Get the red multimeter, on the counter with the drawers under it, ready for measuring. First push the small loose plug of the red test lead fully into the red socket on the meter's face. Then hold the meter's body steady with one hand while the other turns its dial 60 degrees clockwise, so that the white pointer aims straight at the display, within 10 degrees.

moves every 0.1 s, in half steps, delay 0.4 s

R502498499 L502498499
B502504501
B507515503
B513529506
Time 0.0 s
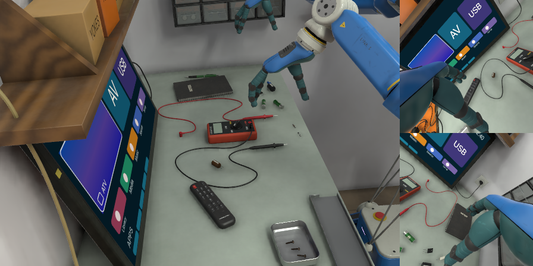C532 R541609577500600500400500503096t515488623i521606624m504606625e614606626 L538611456500600500600500497096t515512623i521394624m504394625e598595387

B519543509
B523550511
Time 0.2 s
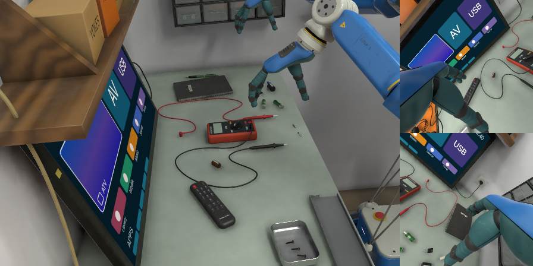C532 R541609576500600500400500503096t515488623i521606624m504606625e614606625 L538611456500600500600500497096t515512623i521394624m504394625e598595386

B525553511
L502498494 B523550511
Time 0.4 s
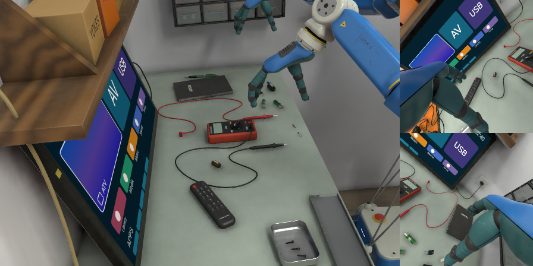C532 R538609572500600499400500502096t515488623i521606624m504606625e610606619 L537610452500600499600500498096t515512623i521394624m504394625e597595381

B519542509
R506498514 B514529507
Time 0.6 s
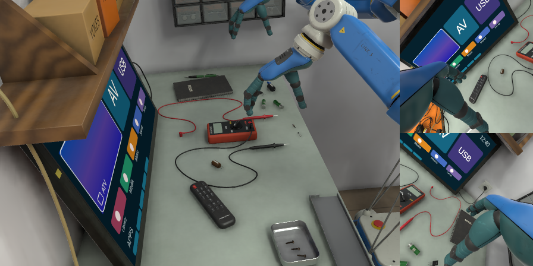C532 R533609562500600499400500501096t515488623i521606624m504606625e607606614 L533610442500600499600500499096t515512623i521394624m504394625e596596375

B507514504
hold
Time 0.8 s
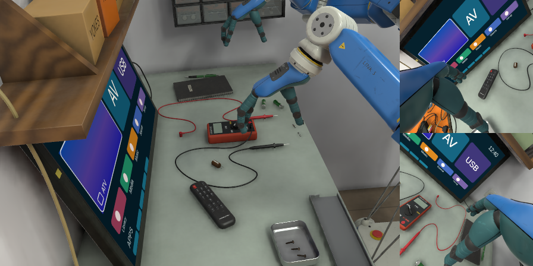C532 R525608543500600501400500499096t515488623i521606624m504606625e596605597 L527611423501600500600499501096t515512623i521394624m504394625e591596357

hold
hold
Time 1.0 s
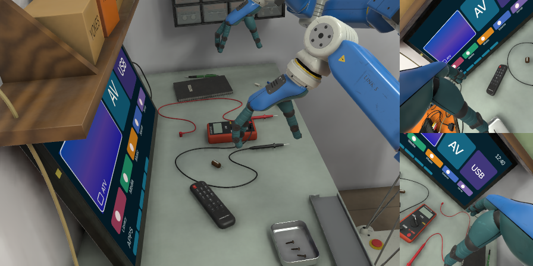C532 R522608536500600501400500498096t515488623i521606624m504606625e594606592 L525611416501600501600499502096t515512623i521394624m504394625e589595353

hold
hold
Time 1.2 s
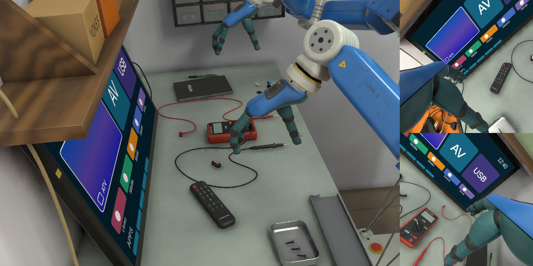C532 R521608534500600501400500498096t515488623i521606624m504606625e592606589 L524611413501600500600499502096t515512623i521394624m504394625e588595350

hold
hold
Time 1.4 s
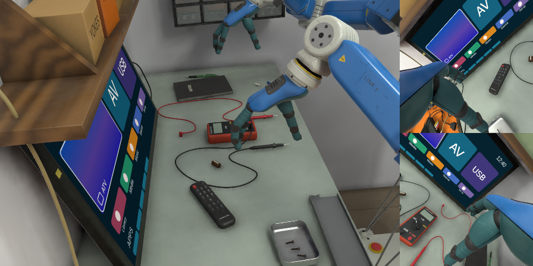C532 R521609537500600500400500498096t515488623i521606624m504606625e592606589 L525610416500600499600500502096t515512623i521394624m504394625e588595350

hold
hold
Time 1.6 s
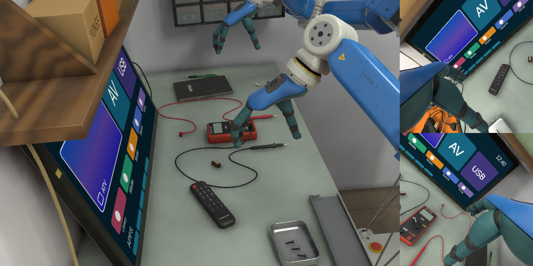C532 R521609536500600500400500498096t515488623i521606624m504606625e592606589 L525611415500600500600500502096t515512623i521394624m504394625e588595349

hold
hold
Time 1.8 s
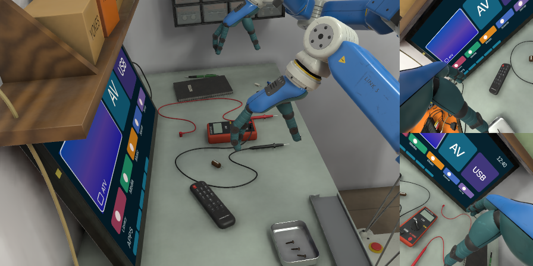C532 R521608535500600500400500498096t515488623i521606624m504606625e592606588 L525611415500600500600500502096t515512623i521394624m504394625e588595349

Ri498500500m500487500
Ri496500500m500461491
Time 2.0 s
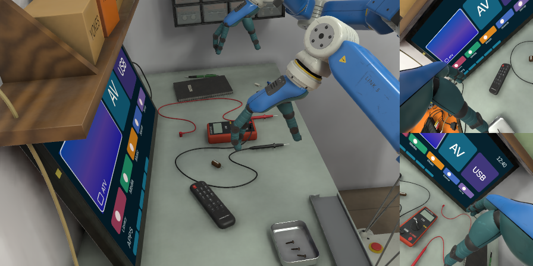C532 R521608535500600500400500498096t515488623i521606624m504606625e592606588 L525611415500600500600500502096t515512623i521394624m504394625e588595349

Ri495500500m501443468
Rm502453454
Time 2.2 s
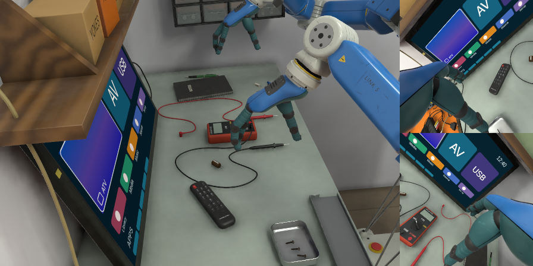C532 R521609536500600500400500498096t515488623i521606624m504606625e592606589 L525611415500600500600500502096t515512623i521394624m504394625e588595349

Ri498500500m502477460
hold
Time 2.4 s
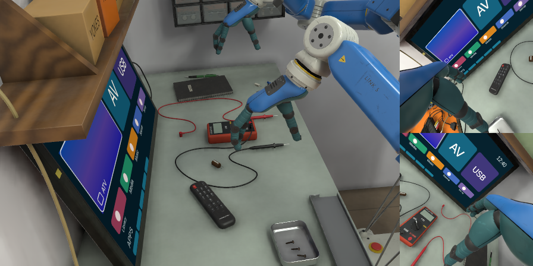C532 R521609536500600500400500498095t515488623i519606624m504590624e592606589 L525611415500600500600500502096t515512623i521394624m504394625e588595349

Rm500499492
hold
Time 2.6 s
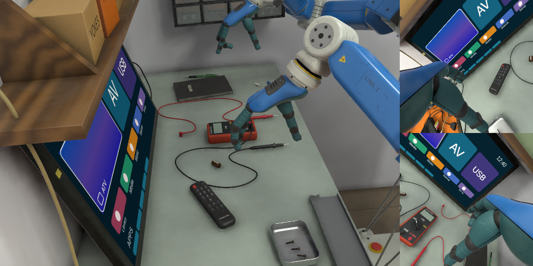C532 R521609536500600500400500498074t515488623i516605624m505549596e592606589 L525611415500600500600500502096t515512623i521394624m504394625e588595349

R499500498500504500500t500509501i499491501
R489508495500514500500t500512501i499489501
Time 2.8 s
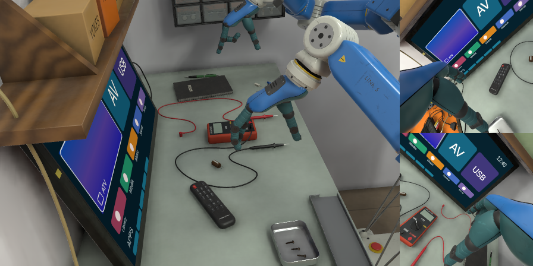C532 R521609536500600500400500498072t515488623i516605624m506544577e592606589 L525611415500600500600500502096t515512623i521394624m504394625e588595349

R476520491500526500500t500514501i500487501
R463532485500534500500t500512500i500487500
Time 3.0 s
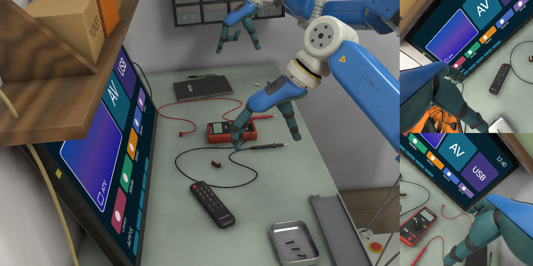C532 R521609536500600500400500498072t515488623i516605624m506544575e592606589 L525611415500600500600500502096t515512623i521394624m504394625e588595349

R447542480500538500500t500513500i500487500
R436552477500540500500t500513500i500488500
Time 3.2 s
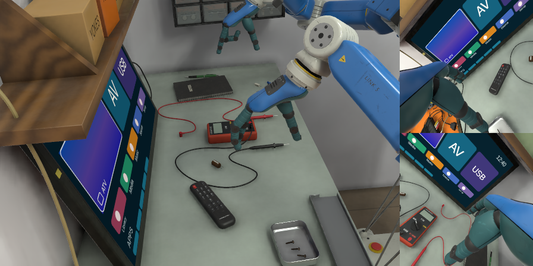C532 R520609535500600500400500502060t515495624i515597625m506544574e591606588 L525611415500600500600500502096t515512623i521394624m504394625e588595349

R427562472502542501500t500512500i500488500
R423564471501542502500t500511500i500488500
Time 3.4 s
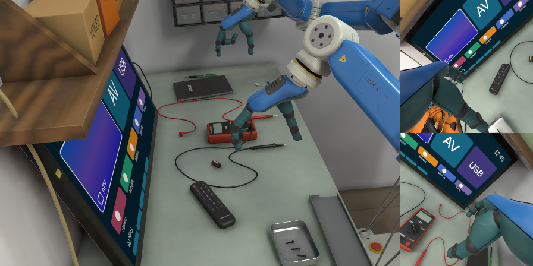C532 R516613534501600500401501514049t515503624i515590625m506543574e588607585 L525611415500600500600500502096t515512623i521394624m504394625e588595349

R421566471501542502500t500509500i500490500
R421566471499540502500t500508500i500495500
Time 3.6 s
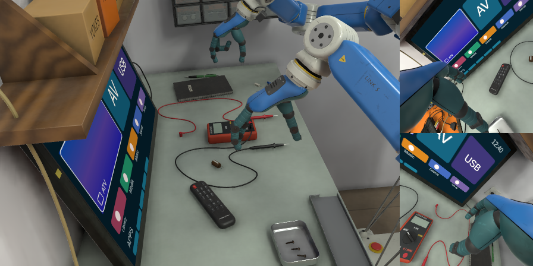C532 R512616532501600500403501524040t515509624i515583625m506543574e585607583 L525611415500600500600500502096t515512623i521394624m504394625e588595349

R421566471499540502500t500502500i500497500
R421568473501540502500t500503500
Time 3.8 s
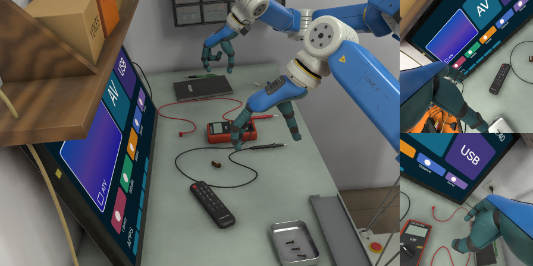C532 R504623529501600500407501538029t515516624i515576625m506543574e580610577 L525611415500600500600500502096t515512623i521394624m504394625e588595349

R424568474501540502500t500504499i500494499
R432572476501542502500t500502500i500499500
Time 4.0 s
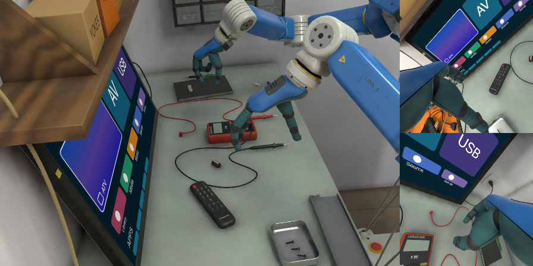C532 R494632526501600500416501554019t515522624i515570625m506543574e572613566 L525611415500600500600500502096t515512623i521394624m504394625e588595349

R445574480499542502500
R462570487499542502500
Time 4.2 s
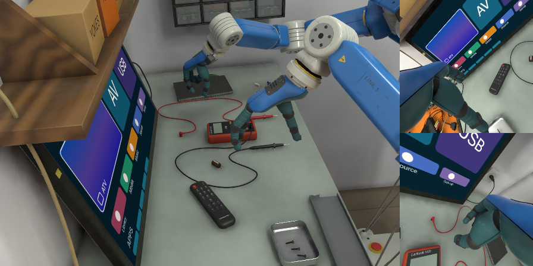C532 R485639523501600500424501566018t515523624i515569625m506543574e567614557 L525611415500600500600500502096t515512623i521394624m504394625e588595349

R479560494499540502500
R492544498501534502500
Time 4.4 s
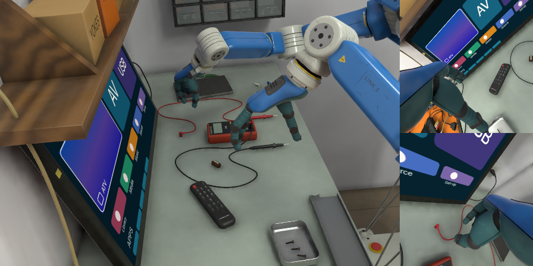C532 R480644521501600500432501573014t515526624i515567625m506543574e565614552 L525611415500600500600500502096t515512623i521394624m504394625e588595349

R500530500501526502500
R504514501
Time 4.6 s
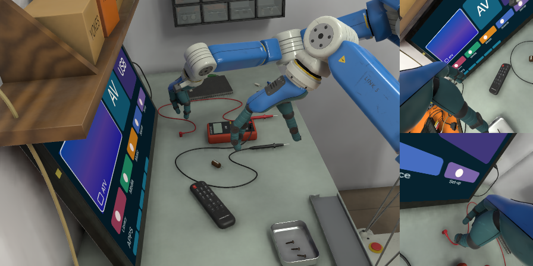C532 R474652519501600500444501583015t515526624i516568625m506543574e562614542 L525611415500600500600500502096t515512623i521394624m504394625e588595349

hold
hold
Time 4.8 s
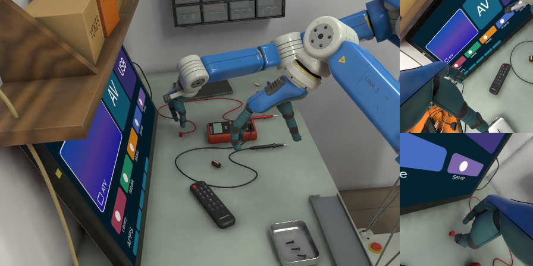C532 R472659518501600500458500591015t515525624i516568625m506543574e559613531 L525611415500600500600500502096t515512623i521394624m504394625e588595349

hold
hold
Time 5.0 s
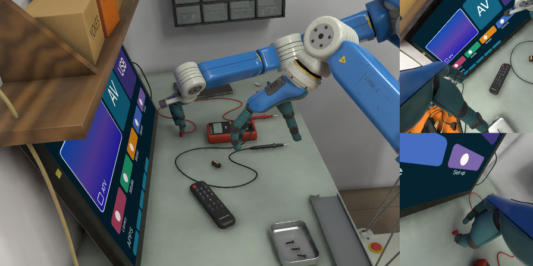C532 R472661518500600500463500593015t515525624i516568625m506543574e559613528 L525611415500600500600500502096t515512623i521394624m504394625e588595349

hold
R502494501
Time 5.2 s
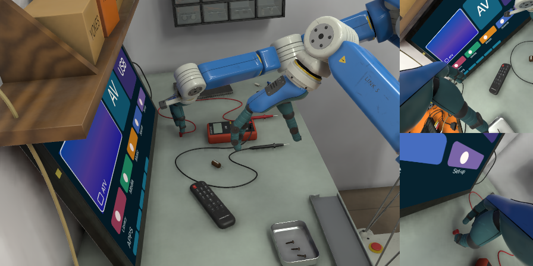C532 R472661518500600500463500593015t515525624i516568625m506543574e559614529 L525611415500600500600500502096t515512623i521394624m504394625e588595349

hold
R503494503
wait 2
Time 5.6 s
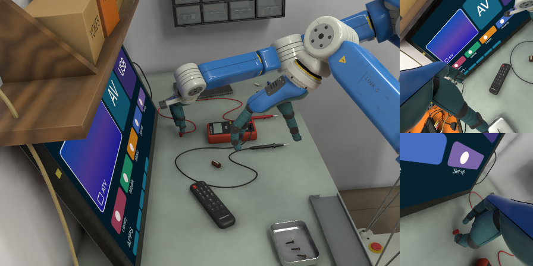C532 R472661518500600500463500593015t515525624i516568625m506543574e559614529 L525611415500600500600500502096t515512623i521394624m504394625e588595349

hold
R504508501
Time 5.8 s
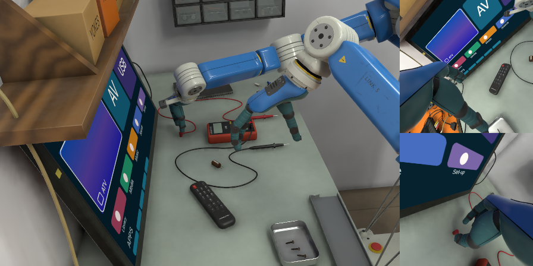C532 R472661518500600500463500593015t515525624i516568625m506543574e559613529 L525611415500600500600500502096t515512623i521394624m504394625e588595349

R504518501
R504524501
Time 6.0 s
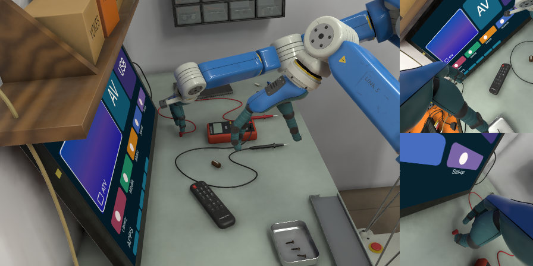C532 R472661518500600500463500593015t515525624i516568625m506543574e559614529 L525611415500600500600500502096t515512623i521394624m504394625e588595349

R502522501
R504516501
R503510503
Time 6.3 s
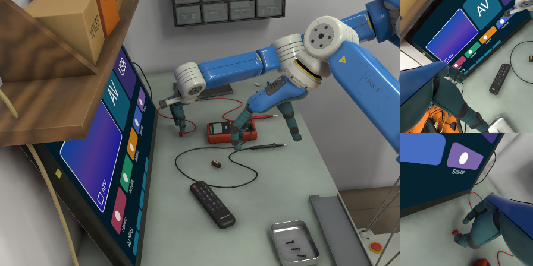C532 R473662518500600500463500593015t515525624i516568625m506543574e559614529 L525611415500600500600500502096t515512623i521394624m504394625e588595349

hold
R501500502
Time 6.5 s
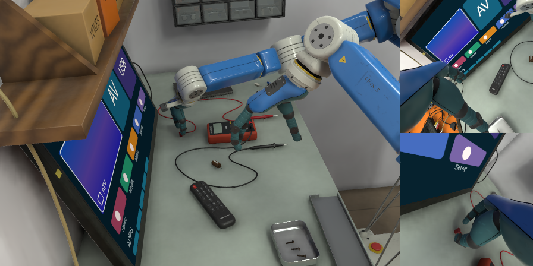C532 R472665518500600500463500593015t515525624i516568625m506543574e560615528 L525611415500600500600500502096t515512623i521394624m504394625e588595349

hold
hold
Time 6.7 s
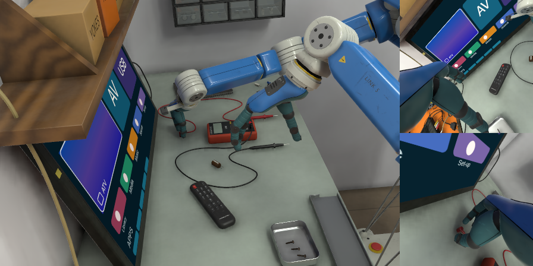C532 R473666518500600500463500593015t515525624i516568625m506543574e560615528 L525611415500600500600500502096t515512623i521394624m504394625e588595349

hold
Rt500505500i500495500
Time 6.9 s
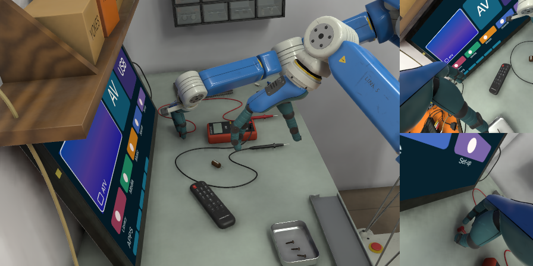C532 R473667518500600500463500593015t515525624i516568625m506543574e560616528 L525611415500600500600500502096t515512623i521394624m504394625e588595349

hold
Rt500505500i500495500
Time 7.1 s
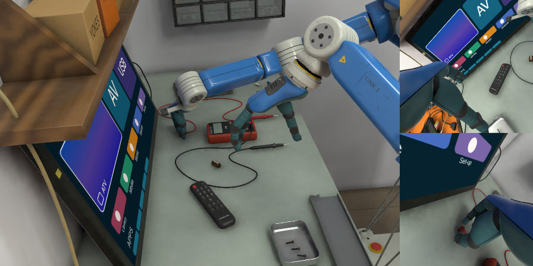C532 R472667518500600500463500593015t515525624i516568625m506543574e560616528 L525611415500600500600500502096t515512623i521394624m504394625e588595349

Rt500504500i500495500
Rt500504500i500495500
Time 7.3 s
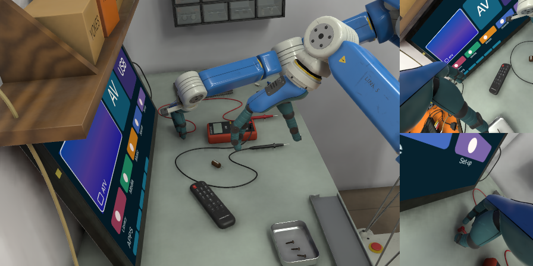C532 R472667518500600500463500593014t515526624i516568626m506543574e560616528 L525611415500600500600500502096t515512623i521394624m504394625e588595349

Rt500504500i500494500
Rt500505500i501494500
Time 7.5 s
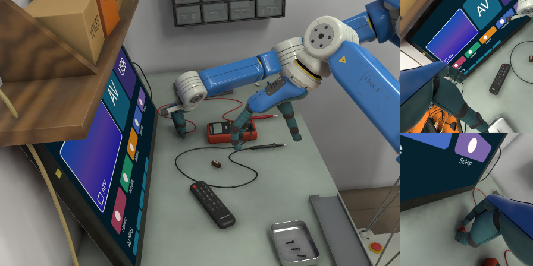C532 R472667518500600500463500593009t515529624i516564626m506543574e560616528 L525611415500600500600500502096t515512623i521394624m504394625e588595349

Rt500505500i501494500
Rt499503500i500497500
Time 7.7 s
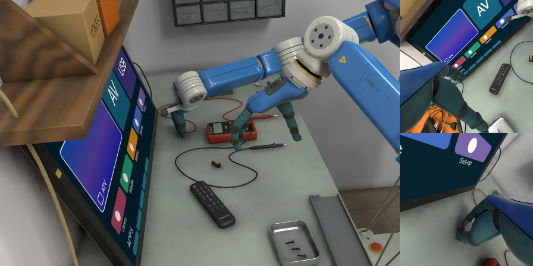C532 R472667518500600500463500593006t515531625i516562626m506543574e560616528 L525611415500600500600500502096t515512623i521394624m504394625e588595349

Rt500504498i500495498
Rt500508497i501491496m501500497
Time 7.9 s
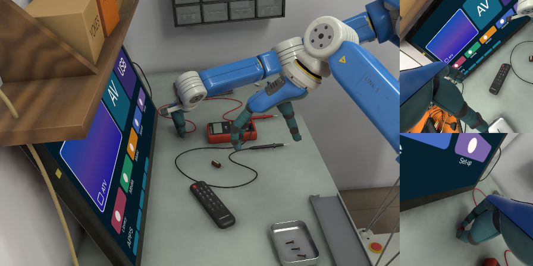C532 R472667518500600500463500593001t515534625i516558626m506543574e560616528 L525611415500600500600500502096t515512623i521394624m504394625e588595349

Rt501511496i502488495
R504492501i502489496m500500497
